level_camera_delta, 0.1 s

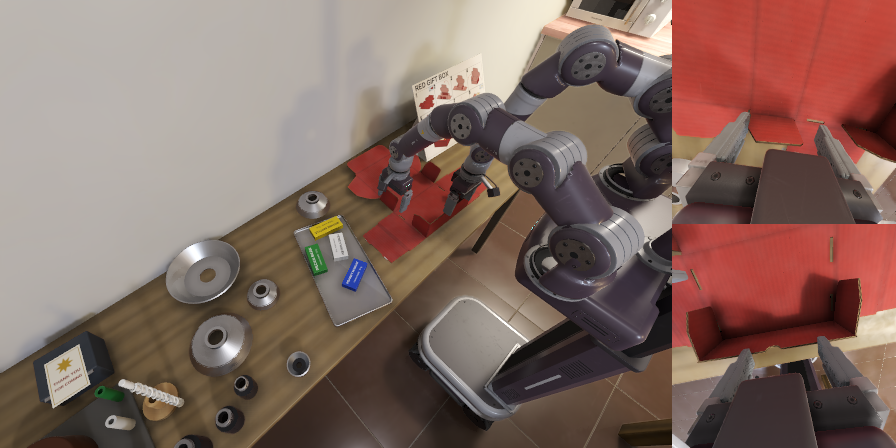R 393 756 665, 0 100 0, 77 0 63, 91. L 189 795 719, -1 100 0, 63 0 -77, 94. Base. Camera 844, -1 79 61, 100 1 0

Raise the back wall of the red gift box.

R500512501500501500501 L509488489498500499499 B500500500
